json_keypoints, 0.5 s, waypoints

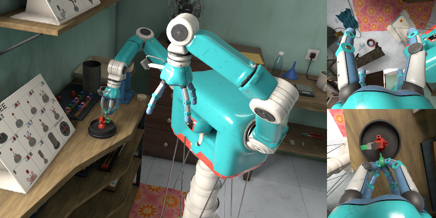R 355 -377 904, 23 13 -96, -31 -93 -20, 2, tips 0 -6 124, 10 0 124, 0 9 124, -8 0 123. L 412 204 1260, 0 0 -100, 0 -100 0, 126, tips 0 73 123, 73 0 123, 0 -73 123, -73 0 123. Base. Camera 864 817 1679, -49 -72 -49, -85 51 10
{"right": {"points": [326.9, -392.8, 1019.6, 358.3, -367.2, 906.2, 351.5, -387.2, 901.8], "thumb": [0.0, -6.1, 123.5], "index": [9.7, 0.0, 123.9], "middle": [0.0, 8.9, 124.2], "ring": [-7.6, 0.0, 122.9]}, "left": {"points": [412.8, 204.1, 1380.3, 412.4, 130.7, 1260.5, 412.6, 276.8, 1260.1], "thumb": [0.0, 72.7, 123.1], "index": [72.8, 0.0, 123.1], "middle": [0.0, -72.8, 123.1], "ring": [-72.8, 0.0, 123.1]}, "base": [0.0, 0.0, 0.000]}

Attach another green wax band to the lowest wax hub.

{"right": {"points": [330.6, -389.6, 1013.8, 361.6, -366.2, 899.8, 355.3, -384.8, 896.0], "thumb": [0.0, -1.7, 121.4], "index": [1.8, 0.0, 119.8], "middle": [2.0, -0.1, 120.2], "ring": [-3.1, 0.0, 120.7]}, "left": {"points": [413.1, 204.1, 1380.2, 412.7, 130.7, 1260.4, 412.9, 276.8, 1260.0]}}
